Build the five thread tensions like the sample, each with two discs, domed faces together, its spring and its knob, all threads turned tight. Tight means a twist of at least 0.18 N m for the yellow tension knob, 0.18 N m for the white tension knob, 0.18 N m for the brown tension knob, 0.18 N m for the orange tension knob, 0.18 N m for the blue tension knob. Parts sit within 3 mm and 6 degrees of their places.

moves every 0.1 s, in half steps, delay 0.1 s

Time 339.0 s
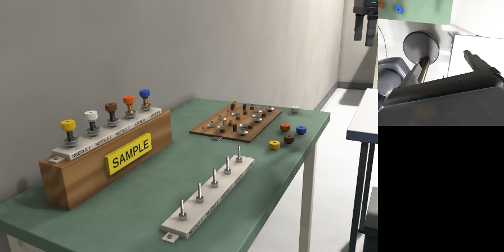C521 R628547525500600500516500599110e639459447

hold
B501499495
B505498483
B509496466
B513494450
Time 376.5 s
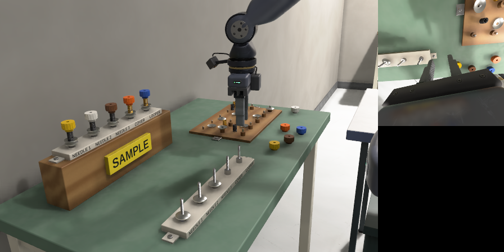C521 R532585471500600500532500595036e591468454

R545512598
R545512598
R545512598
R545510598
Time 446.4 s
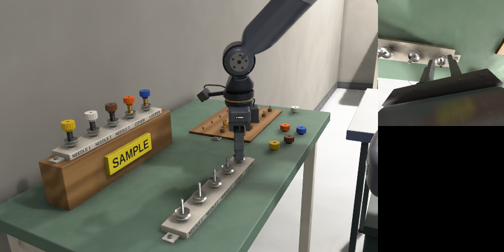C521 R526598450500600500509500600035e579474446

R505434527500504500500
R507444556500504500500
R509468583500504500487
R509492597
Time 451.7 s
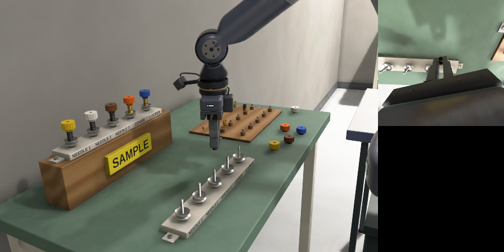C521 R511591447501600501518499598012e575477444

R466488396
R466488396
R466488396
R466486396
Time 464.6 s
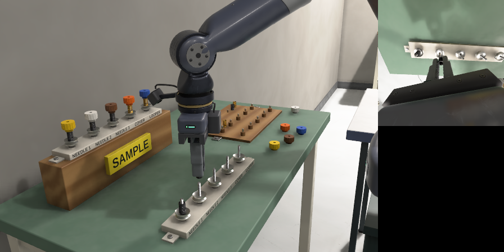C521 R501588407501600501518499598013e570484425

hold
hold
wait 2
R502498504
hold
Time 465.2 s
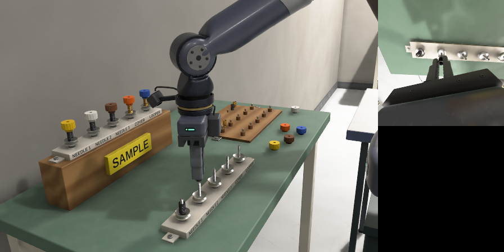C521 R501588407500600500518500598013e570484425

R503498503
hold
hold
hold
R501502501
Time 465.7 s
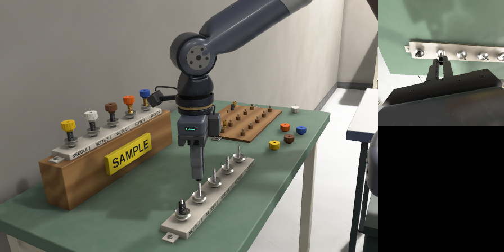C521 R501588407500600500518500598013e570484425

R501506501
R501510501
R503510500
hold
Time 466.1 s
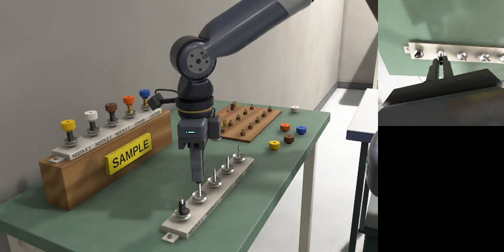C521 R501590407500600500518500598013e570484425

hold
hold
R501520501
R501540501
R503536503
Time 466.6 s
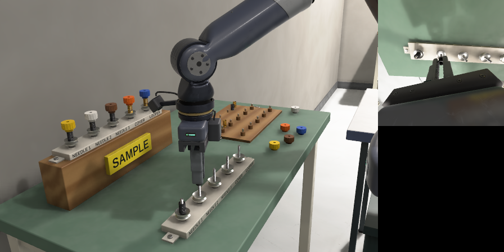C521 R501592407500600500518500598013e569485425

R501516501
hold
R501500501500500500510
hold
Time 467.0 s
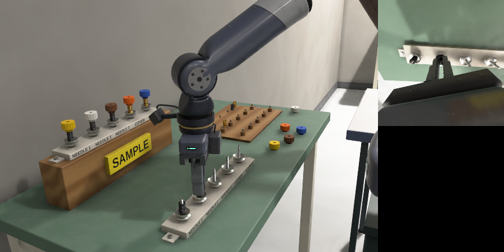C521 R501597407500600500518500598013e567487424

hold
hold
hold
R503498500
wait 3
R501480501
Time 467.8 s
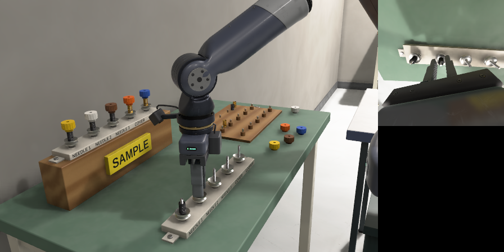C521 R501598407500600500518500598023e567488424

R503460503
R505440513500496500500
R508430530500490500500
R516438559500488500500
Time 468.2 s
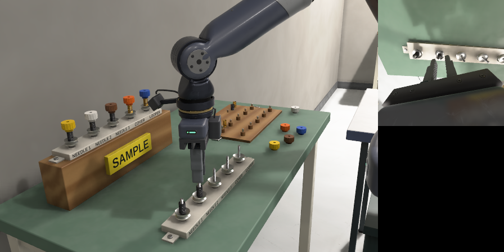C521 R502588409500600500516500599023e570484425

R522458587500488500500
R525482601500488500500
R525500604500488500500
R526508605500488500500
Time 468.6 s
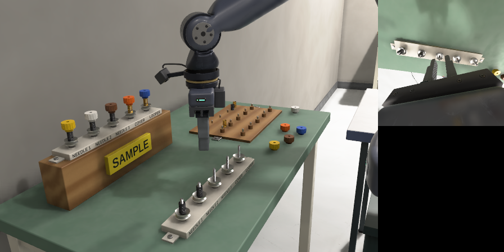C521 R506581427500600500507500600023e576477434

R525508604500488500500
R526508605501490499500
R525508607503490500500
R525508607501488501500
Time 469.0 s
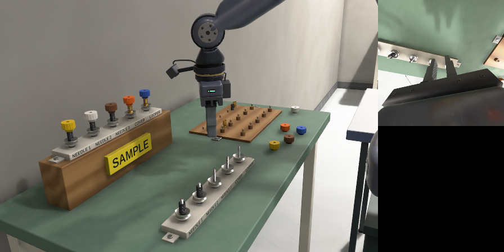C521 R511583450500600500498500600023e579475444

R526508605500488500500
R525508604500488500500
R525508607501488499500
R526508605503488500500
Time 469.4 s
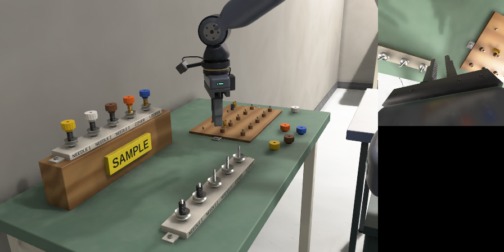C521 R516585473500600499489501599023e580475454

R525510604501490501500
R525510604500490500500
R526508605501488499500
R525508604503488500500
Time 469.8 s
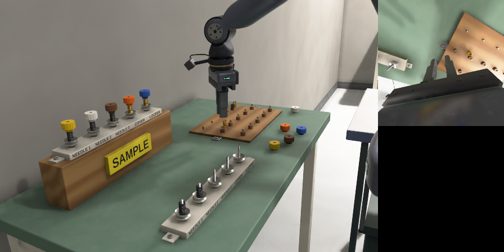C521 R521588496500600499481501598023e581477465

R524508603501488501500
R526508605500488500500
R525508604500490500500
R525508604501490499500
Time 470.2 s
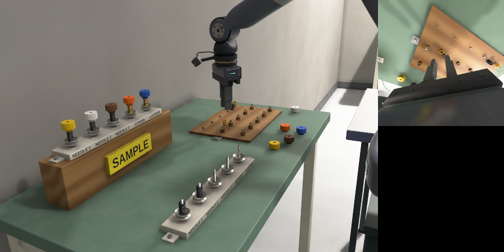C521 R526590518500600499472501596023e582481477

R525508604501488499500
R525510604501488501500
R526510603501488501500
R522512593501490501500
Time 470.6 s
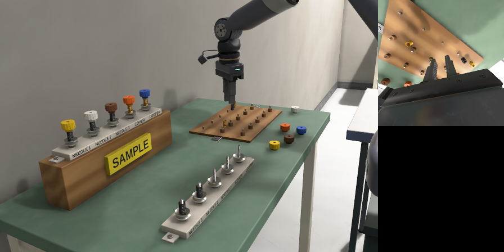C521 R531592541500600500464500593023e583489489

R520514580501490499500
R515516556501492499500
R509516534501494501500
R503508514
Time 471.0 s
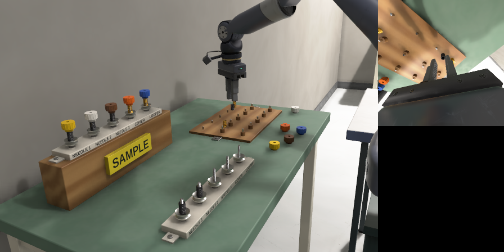C521 R534595556501600500457501590023e583498499

hold
hold
hold
hold
hold
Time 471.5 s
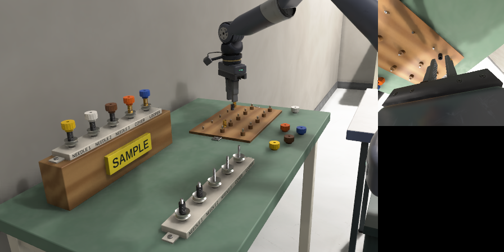C521 R534596557500600500457500590023e583499500

R503500497
R501500496
hold
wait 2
R503516497
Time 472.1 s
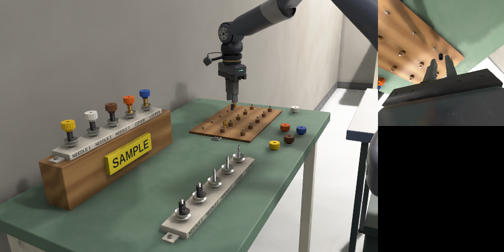C521 R534596557500600500457500590023e583499500

R504534498
R503532500
R503516500
R501504499
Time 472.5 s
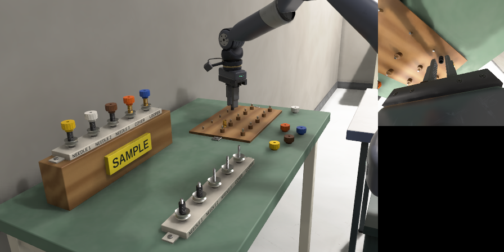C521 R534602557500600500457500590023e583501501

hold
R500498500500500500485
hold
hold
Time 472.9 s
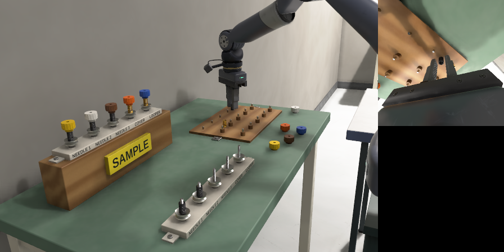C521 R534602557500600500457500590019e582502501

hold
hold
hold
R501490499
R501480493
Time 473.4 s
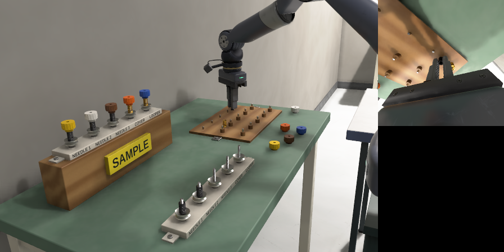C521 R534602557500600500457500590012e582502501

R496472466500504500500
R489470434500510500500
R484474410500512500500
R482484397500512500500
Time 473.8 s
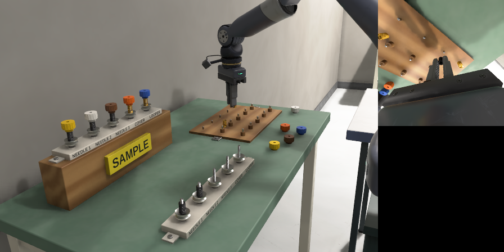C521 R532597547500600500461500592012e583496496

R482488394500510500500
R482488391499510499500
R483490393497512500500
R482490391499512501500
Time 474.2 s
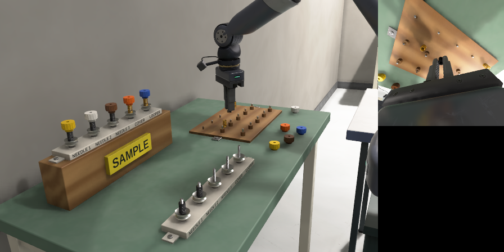C521 R528594525501600500469500595012e582486484

R482490391500512500500
R482490394500512500500
R482490394499512501500
R482488394499510501500
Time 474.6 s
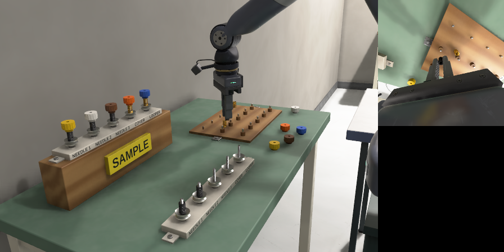C521 R524593502500600501478499597012e581480471

R483488393499510499500
R482490394499512499500
R482490394499512501500
R482490394499512501500
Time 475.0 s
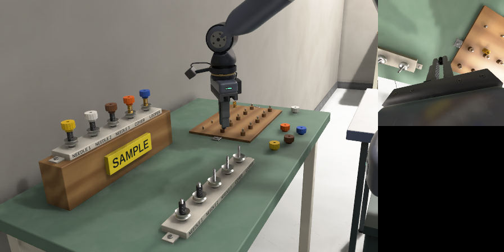C521 R520591479501600501486499599012e580476460

R483490393499512501500
R482490394497510500500
R482488394497510500500
R482488394500512500500
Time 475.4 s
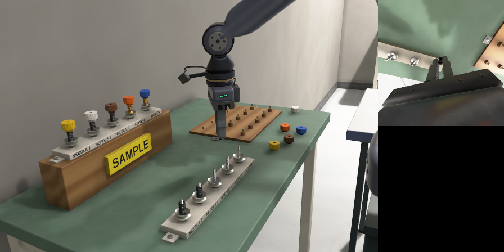C521 R516589455500600500494500600012e580474449

R482490394500512500500
R482492397499512501500
R484494404499512501500
R487498415499510501500
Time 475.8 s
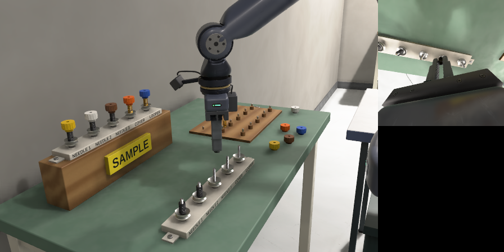C521 R512587433500600500504500600012e578475439

R492506442499508499500
R495510465499506499500
R498508484
hold
